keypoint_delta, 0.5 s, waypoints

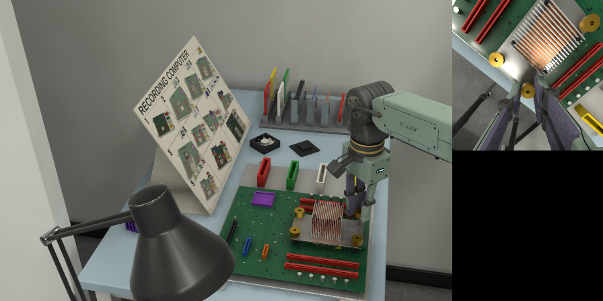R 236 732 896, 0 100 -1, -46 1 89, 19. Base. Camera 809, -3 54 84, 100 5 0

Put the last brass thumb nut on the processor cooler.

R499513499491501506507501499 B500500500
